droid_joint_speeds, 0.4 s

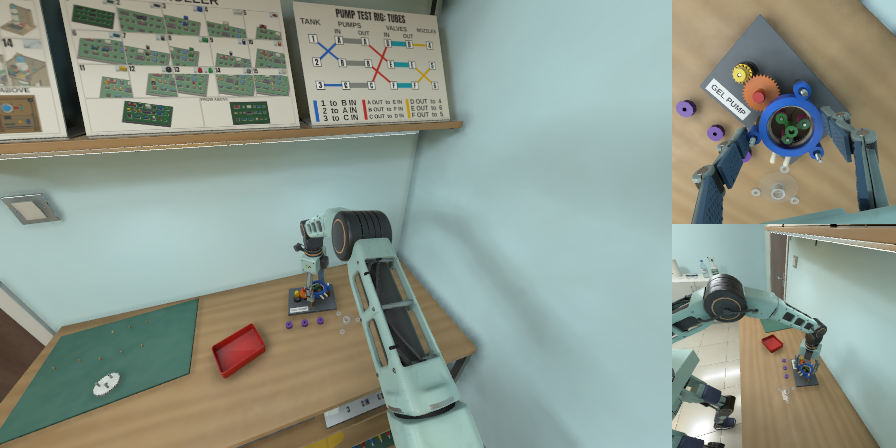R joints -10 60 10 64 -11 57 -44, 642 172 856, 0 0 -100, 91 -41 0, 90. Torso joints 376. Base. Camera 10 130 1535, 85 -5 -52, -6 -100 0

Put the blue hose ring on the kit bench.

[0.01, -0.10, 0.01, 0.02, 0.01, 0.08, 0.00, 0.42, 0.000, 0.000, 0.000, 0.000]
